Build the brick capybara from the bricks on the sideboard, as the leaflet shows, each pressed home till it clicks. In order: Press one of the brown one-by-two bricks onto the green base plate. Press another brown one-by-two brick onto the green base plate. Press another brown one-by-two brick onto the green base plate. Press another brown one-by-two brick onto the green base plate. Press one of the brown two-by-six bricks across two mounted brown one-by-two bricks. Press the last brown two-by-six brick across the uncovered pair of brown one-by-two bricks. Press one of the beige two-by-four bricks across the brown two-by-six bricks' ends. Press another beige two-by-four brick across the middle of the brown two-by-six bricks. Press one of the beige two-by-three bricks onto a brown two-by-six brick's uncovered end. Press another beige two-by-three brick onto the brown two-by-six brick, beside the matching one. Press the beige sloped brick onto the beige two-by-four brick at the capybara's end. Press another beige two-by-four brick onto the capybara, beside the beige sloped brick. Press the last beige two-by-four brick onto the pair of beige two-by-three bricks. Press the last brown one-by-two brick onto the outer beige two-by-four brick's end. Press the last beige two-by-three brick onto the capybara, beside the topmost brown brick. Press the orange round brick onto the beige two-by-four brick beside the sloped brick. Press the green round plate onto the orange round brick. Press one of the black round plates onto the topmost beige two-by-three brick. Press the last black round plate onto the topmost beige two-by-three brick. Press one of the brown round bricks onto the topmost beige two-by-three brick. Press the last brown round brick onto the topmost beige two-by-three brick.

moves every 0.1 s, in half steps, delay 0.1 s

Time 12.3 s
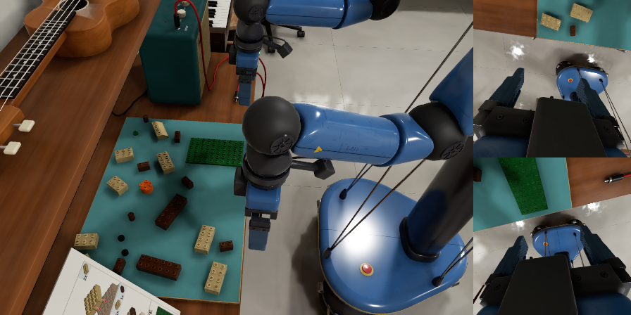C549 R514654442500600500512500599094e590601465 L517641337500600500513500599094e589608361

hold
R506500503 L506508505
R517500508 L513520513
R541500516 L529526531
R566502528 L550528549
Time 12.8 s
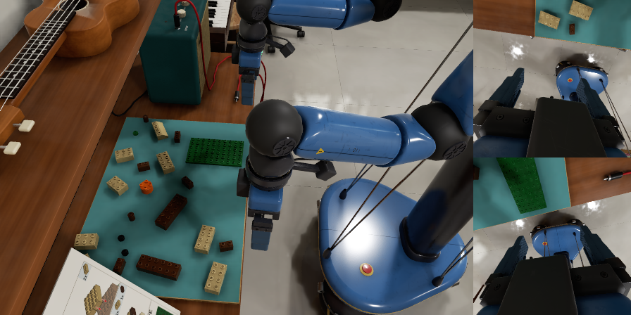C549 R516654443500600500512500599094e592602465 L519644339500600500513500599094e591609361

R587502538 L571526559
R602502542 L588522563
R610502545 L597518559
R610502545 L602518552
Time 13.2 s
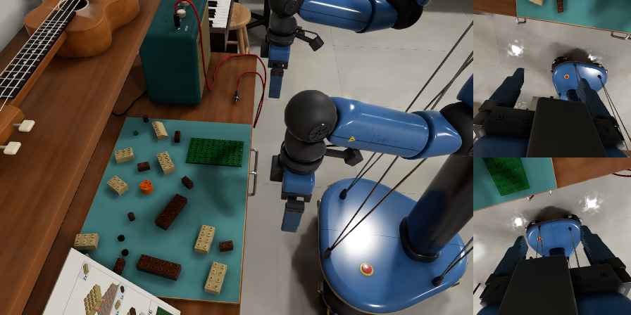C549 R536655452500600500512500599094e609611471 L536650352499600500513501599094e608614368

R608504544 L604516546
R606504544 L604514542
R608504545 L605514538
R608504546 L607512536
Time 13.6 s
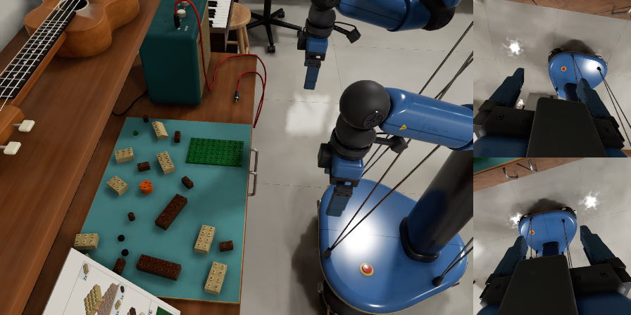C549 R560655461500600500512500599094e633615478 L559653362499600500513501599094e633615373

R608504546 L607510536
R608504545 L607510538
R606502544 L601508536
R606502544 L589506535
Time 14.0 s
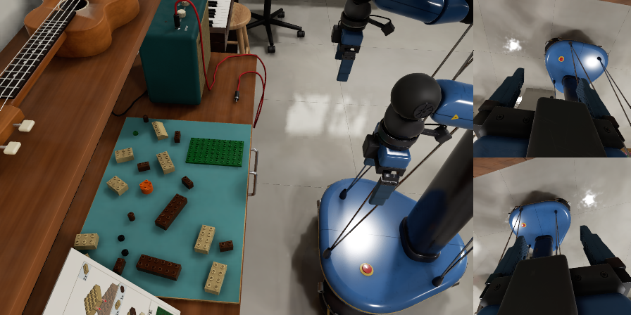C549 R587656473500600500512500599094e665610482 L585656371499600499513501599094e665605372

R600502542 L566506526
R589502537 L540506518
R566502528 L519502510
R540502518
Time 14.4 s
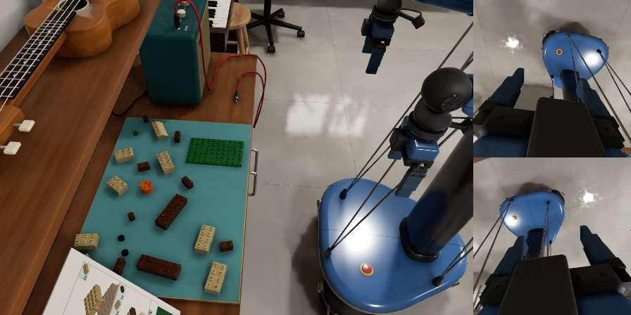C549 R607656481500600500512500599094e686600474 L595656375499600500513500599094e675598364

R519502510
hold
hold
hold
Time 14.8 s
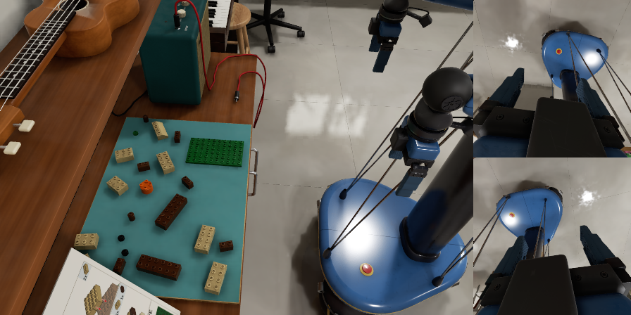C549 R609657482500600500512500599094e688599472 L595657375500600500513500599094e675598364

hold
B502502500
B508508501
B517516503
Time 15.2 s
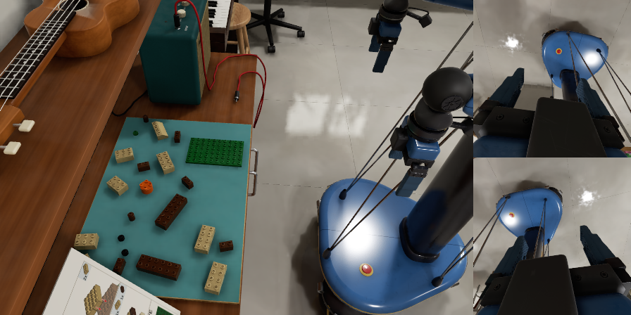C549 R609657482500600500512500599094e688599472 L595656375499600500513500599094e674598364

B525523505
B532529505
B537534506
B541538507
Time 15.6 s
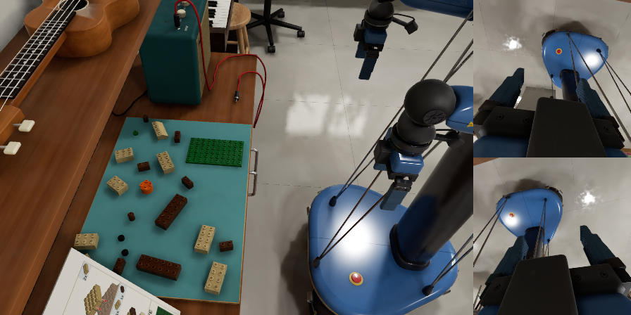C549 R594657472500600500511500599094e676599464 L582656365499600500511500599094e664598357

B542539507
B542539507
B540538507
B537535506
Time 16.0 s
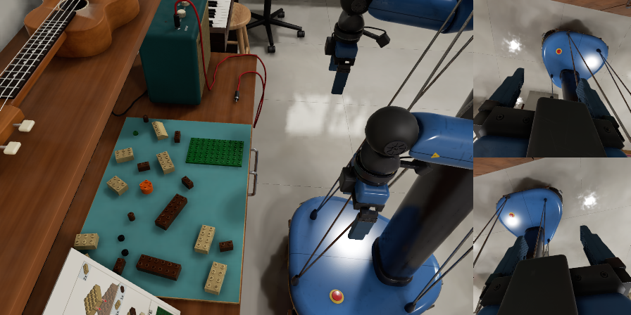C549 R572657455500600500509500600094e654599450 L563657348500600500509500600094e645598342

B533531505
B527525505
B519518504
B511510502
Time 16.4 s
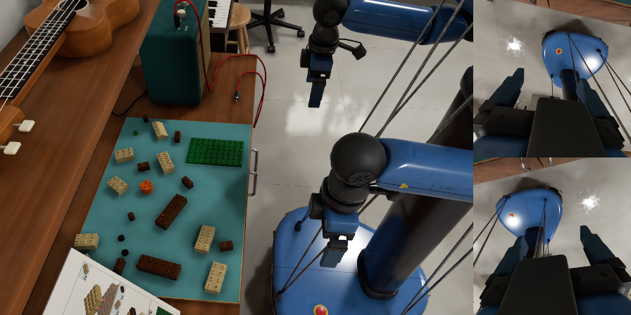C549 R556657443501600500507500600094e638599438 L548657335500600500508500600094e630598330

hold
hold
hold
hold
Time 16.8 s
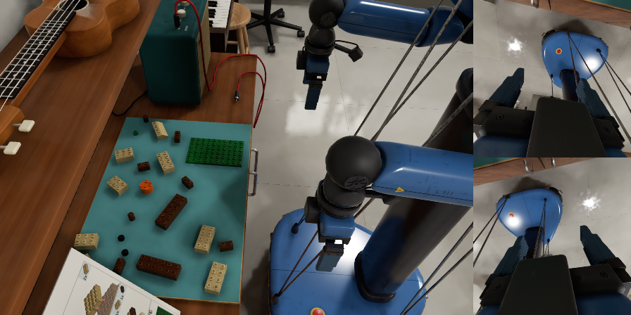C549 R555657442500600500507500600094e635599436 L547656335500600500507500600094e627598328

hold
hold
R500504500 L500506500
R502516502e500516500 L502514502e500516500
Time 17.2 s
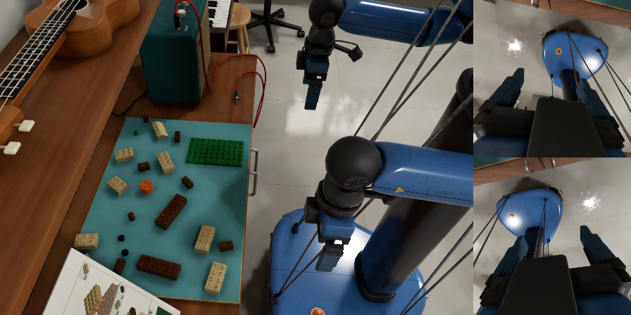C549 R555657442500600500507500600094e635599436 L547657334500600500507500600094e627598328

R502528500e500532502 L502526500e500532502
R500538500e500540502 L500536500e500540502
R498546500e500540500 L500548500e500540500
R498550500e500540500 L498552500e500540500
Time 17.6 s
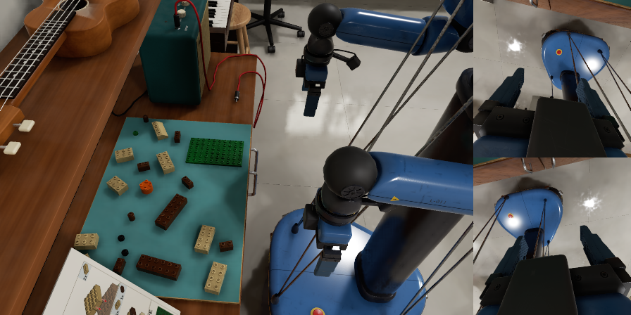C549 R555664442500600500507500600094e635604436 L547664334500600500507500600094e627604328

R500544500e500538500 L500544500e500540500
R502540500e500540500 L500538500e500540500
R502538500e500540500 L500538500e500542500
R500540500e500542500 L500540500e500540500
